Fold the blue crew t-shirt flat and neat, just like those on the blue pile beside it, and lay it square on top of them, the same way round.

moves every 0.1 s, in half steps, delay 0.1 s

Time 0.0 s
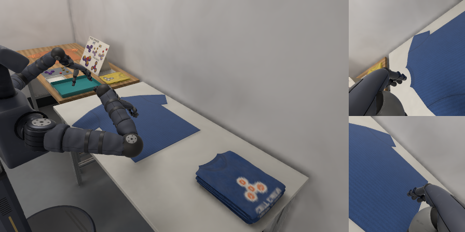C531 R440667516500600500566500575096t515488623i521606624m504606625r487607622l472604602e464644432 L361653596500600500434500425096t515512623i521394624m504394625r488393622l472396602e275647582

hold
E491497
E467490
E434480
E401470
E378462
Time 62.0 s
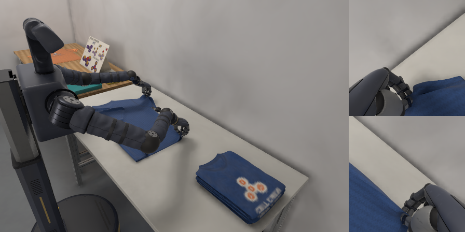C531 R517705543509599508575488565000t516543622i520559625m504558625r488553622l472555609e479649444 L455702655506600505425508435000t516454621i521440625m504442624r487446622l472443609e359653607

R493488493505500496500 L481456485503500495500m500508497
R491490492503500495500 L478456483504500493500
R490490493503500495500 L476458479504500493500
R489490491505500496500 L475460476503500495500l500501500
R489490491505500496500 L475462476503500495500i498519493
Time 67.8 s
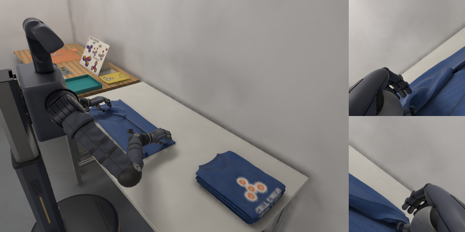C531 R494705523544581538561442553026t515526625i521566625m504566625r488566622l472569609e464663412 L394704603544581538439558447024t515473624i521434625m504434625r487434621l472432609e295637600

R497496498496500502500t500492500i500509500m500509500r500509500l500509500 L497494498498500503500t500510500i500490500m500490500r500489500l500489500
R497496498496500502500t500498500i500502500m500502500r500503500l500503500 L497496498498500503500t500504500i500497500m500497500r500496500l500496500
R495494497t500492500i500508500m500508500r500508500l500508500 Lt500507500i500493500m500493500r500493500l500493500
R494496494498500503500t500497500i500502500m500502500r500502500l500502500 L498498499497500501500t500503500i500497500m500497500r500497500l500497500
R494496494t500494500i500505500m500505500r500505500l500505500 L497498498496500502500t500504500i500496500m500496500r500495500l500496500
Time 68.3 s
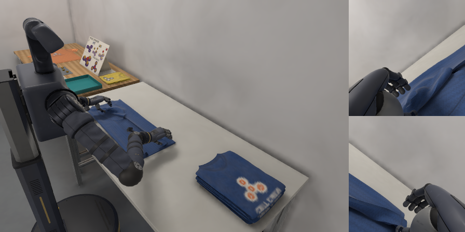C531 R493704522542583536563444555042t515518625i521575625m504576625r488576622l472579610e465662412 L393703603542583537437556446044t515483624i521424625m504424625r487423621l472421609e295635601

R494496494499500502500t500497500r500502500l501502500 L498498496498500503500t501503500i500497500m500497500l500497500
R492496494498500503500t500497500i500504500m500504500r500504500l501503500 L499498497
R493496496t500498500 L498498499499500502500t500502500r500499500
R498498496 L498498499
hold
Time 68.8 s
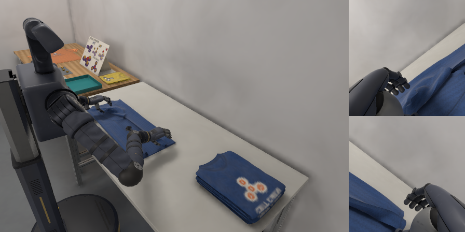C531 R491703521540585535564447555051t515514625i521580625m504580626r488581622l473582610e466661411 L392703602540584535436554445051t515486624i521420625m504420625r487420621l472417609e295633602

hold
hold
R501498506493500507500t500499500i500501500m500501500r500501500l500501500 L509500508492500509500t500501500i500498500m500499500r500499500l500499500
R503498509486500517500t500498500i500502500m500502500r500502500l500502500 L519498515486500517500t500502500i500497500m500498500r500498500l500498500
R503496509484500521500 L525496517483500518500m500498500r500498500
R504496508482500519500t500497500i500502500m500502500r500502500l500502500 L526496515482500519500t500502500i500498500m500497500r500497500l500498500
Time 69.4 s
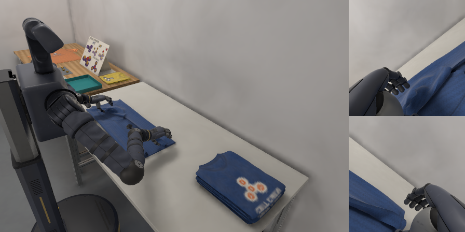C531 R491703521535589530567453558053t515513625i521581625m504581625r488582622l473584610e467659413 L394702604535589531433546442053t515488624i521419625m504419625r487419621l472416609e296631603

R504496508483498518500 L525496517484500521500r500498500
R503498509485498519500t500498500i500502500m500502500r500502500l500502500 L523496516485500519500t500502500i500498500m500498500r500498500l500498500
R503498509484500521500e523478527 L523498516483500518500
R504496508482500519500t500498500i500502500m500502500r500502500l500502500e523476530 L523498516483500518500t500502500i500498500m500498500r500498500l500498500
R506496509483500518500e519480529 L525498517482500519500t500502500
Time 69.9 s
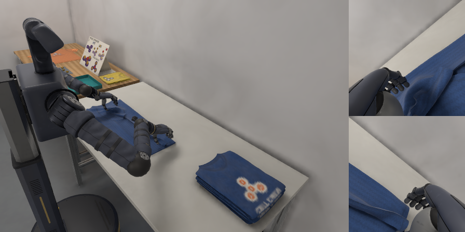C531 R491703523518597516573476564059t515510625i521584625m503584625r488585622l473587610e473654419 L400702607518597516427524436059t515490624i521416625m504416625r487416621l472413609e300633605

R503498509485500519500 L524500514482500519500
R504504508486500517500 L519506511484500516500
R506512506486500514500 L514512507487500516500
R504514508486500514500l500501500 L511516505487500516500
R503516507487500516500 L513516506487500516500
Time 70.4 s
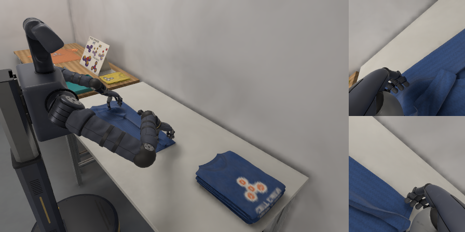C531 R492704525502600501575498566062t515508625i521585625m503585625r487586622l473588610e477651427 L405703610502600501424502434062t515492624i521415625m504415625r487414621l472412609e307641606

R504516508487500516500l500499500 L513516506487500516500
R504516505488500514500l500499500 L511514502488500514500
R497508498493500507500 L500508493492500509500
R488502489l500500499 L487502484495500504500
R484500484l500500499 L477498477498500503500
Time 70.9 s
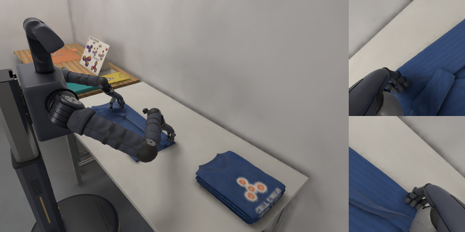C531 R492708526490599491574514565062t515508625i521585625m503585625r487586622l473584611e478650433 L407707610489599490425485435062t515492624i521415625m504415625r487414621l472412609e313647607

R482500483500500500500l500500499 L477498477498500503500t500499500m500501500l501501500
R484500484l499506498 L479500477497500505500
R484502487 L481500478i500501500
R484502487 L478500478498500503500
R483500486 L477498477495500504500r500501500
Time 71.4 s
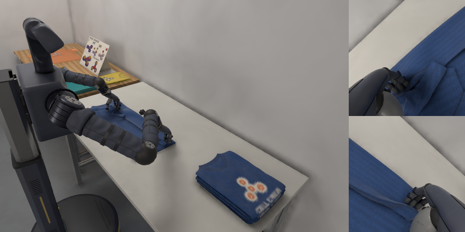C531 R488708522490599491574514565062t515508625i521585625m503585625r487586622l474583611e477651429 L401707604486598488426481436061t515491624i521415625m504415625r487414621l473413609e310644606

R484500484 L479498477495500504500
R486500486l499500500 L479500477498500503500
R484500487 L479500477497500505500
R483502486l500500499e501494488 L479500477497500505500i499502500m500501500l500501500
R483502486l499506498 L478500478498500503500
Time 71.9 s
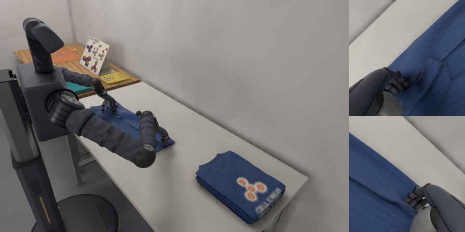C531 R484708518490599491574514565062t515508625i521585625m503585625r487586622l473582611e476651425 L396707598482597485426477436061t515491624i521415625m504415625r487415621l473413609e307641606

R484500487 L478500478496500502500
R483500486 L479500477495500504500
R486500486 L479498477497500505500t500498500i500502500r500503500l500503500
R486500486l500500499 L479498477497500505500t500499500i501501500r500501500l499500500
R484500487 L479500477
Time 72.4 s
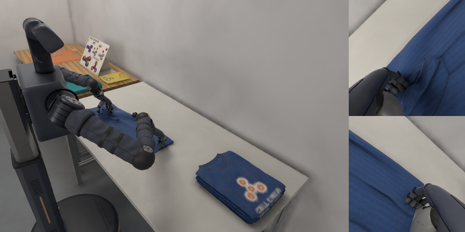C531 R479709514490599491574514565062t515508625i521585625m503585625r487586622l473584611e476650422 L390707592479596482427473437060t515491624i520416625m504416625r487416621l473415610e305638606

R483500486 L479500477496500502500
R484502484l499507498 L478500478497500505500t500499500m500501500
R484502484 L479500477497500505500i500501500l501501500
R484500487 L479500477497500505500i500502501
R484500487 L478500478495500504500
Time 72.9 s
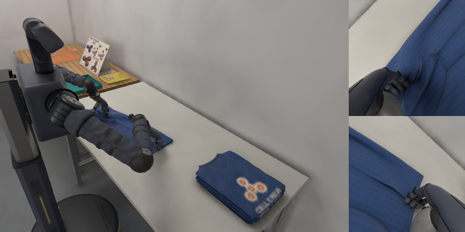C531 R475709510490599491574514565062t515508625i521585625m503585625r487586622l474584611e475651418 L384706585476595479428468438058t515490624i521416625m504416625r487416621l472414609e303635606

R484498487r500498500l499502499 L479496481
R487480494501500498500t500501500m501499500r500499500l500498500 L483480501497500505500
R490462501t501500500m501500500r500498500l499502499 L486462522497500505500
R493454503504500498500t501505500i500497500m500498500r500495500l499499498 L489454534495500504500i500500499
R495452504504500498500t500502500i500498500r500499500l498507498 L491452535495500504500i500499499
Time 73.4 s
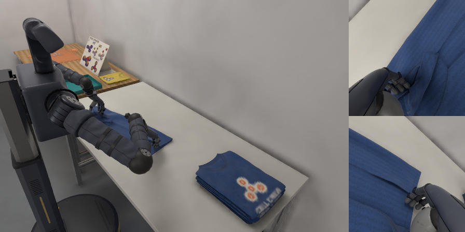C531 R471705508490599491575513565061t515508625i521585625m504585625r488585622l474581611e475650417 L379702584473593476430464439057t515489624i521418626m504417625r487416621l473415609e301626607

R492452504502500497500t500506500i500496500m500498500r500496500l499499498 L489452534497500505500
R492456504502500497500t500499500i500499500r500502500l499503499e512482508 L489456531497500505500
R496472502t500499500i500501500 L494472520
Ri500501500
hold
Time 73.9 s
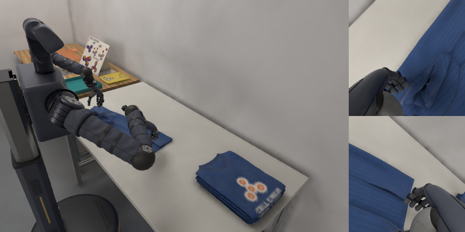C531 R470694509493600494575509566056t515511625i521582625m504583625r488583622l472585609e477646417 L376691592469591473431459440057t515489624i521417625m504417625r487416621l473415609e298612606

hold
R500496500 L500496500
R500482500e500484500 L500482500e500486500
R500466500e500468500 L500466500e500468500
R500456500e502458501 L498456499e500458500
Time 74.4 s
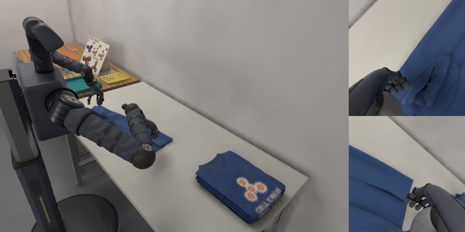C531 R470691509493600494575509566057t515511625i521583625m504583625r488583622l472585609e477644417 L376688592469591473431459440057t515489624i521417625m504417625r487416621l473415609e298611606

R498454499e502460501 L498454499e498458499
R500460500e500462500 L500460500e500462500
R500474500e497466501 L500474500e503470502
hold
hold
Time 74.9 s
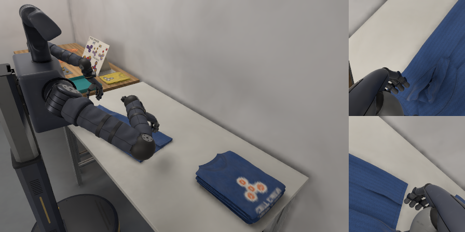C531 R470681509493600494575509566057t515511625i521583625m504583625r488583622l472585609e477634417 L376678592469591473431459440057t515489624i521417625m504417625r487416621l473415609e298600606

hold
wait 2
Lt500501500i500499500
Lt500504501i500494501m500498501r500504499
Lt500512501i501490501m501491501r500519492l501513500
Lt500518500i502483500m502483501r502539472l504533490
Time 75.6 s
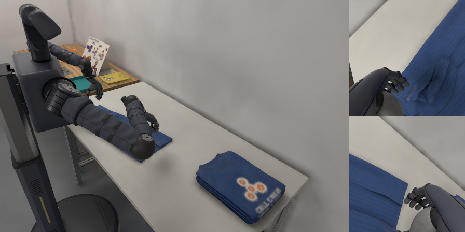C531 R470681509493600494575509566057t515511625i521583625m504583625r488583622l472585609e477633417 L376678592469591473431459440063t515492625i521413626m504415626r487419621l473415610e298600606

Lt500518498i502484498m502481499r503538457l506545466
Lm502486499r503521459l504530455
Li501495499l502510464
Ll501500486
Lr500500495l501500495
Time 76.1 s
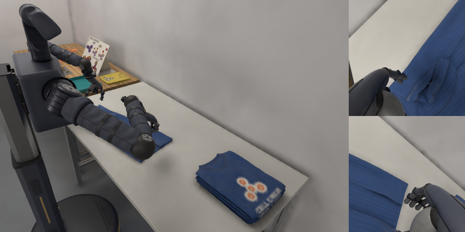C531 R470681509493600494575509566057t515511625i521583625m504583625r488583622l472585609e477633417 L376678592469591473431459440096t515512623i524394624m506394625r490460571l479461563e298600606

L500502500500502500500t500499501i500502501m500502500r500500498l500500498
L501504498499508497500r500500498l500500498
L503508495499514494500t500497501i500504501m500503500r500500498l500500498
L503510492502518494500i500502501
L503512492503520492500t500496501i500502500m500499500
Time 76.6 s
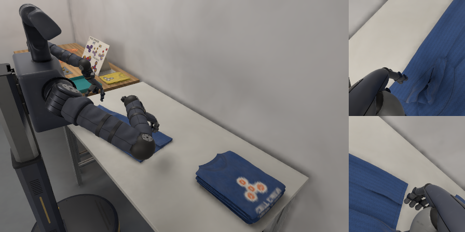C531 R470681509493600494575509566057t515511625i521583625m504583625r488583622l472585609e477633417 L377680591470592475426461445096t515510624i524399626m507396625r490460567l479461560e298599606

L504514493502522489500t500491502m500502500
L504516493502524489500t500498500i500497499m500501500
L503516492501524491500t500498500i500499499m500505500
L506516492501526488500t500498500i500498499m500505500
L504518491501528488500t500496500i500499499m500505500
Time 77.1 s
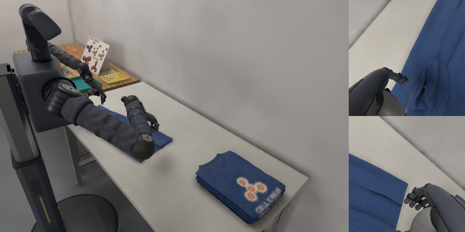C531 R470681509493600494575509566057t515511625i521583625m504583625r488583622l472585609e477633417 L378684590473595483413469463088t515505625i523403627m506399625r490460566l479461559e297597605

L504518491502528489500i500503498m500505500
L506518492502528487500t500497500i501503498m500505500
L506520492502528487500t500497500i501496499m500505500
L504520491502528487500t500497500i500488499m500505500
L504518491502528487500t500492500m500505500
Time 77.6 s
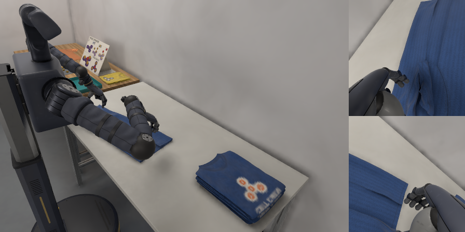C531 R470681509493600494575509566057t515511625i521583625m504583625r488583622l472585609e477633417 L380689588481598491403480487079t515499625i524402626m506407625r490460566l479461559e297597605

L506518492502530489500t500497500m500505500
L506518492502528489500t500492500m500505500
L504518491501526488500t500498500m500505500
L504518491501526488500t500493500m500505500
L504516493502524489500t500498500m500505500
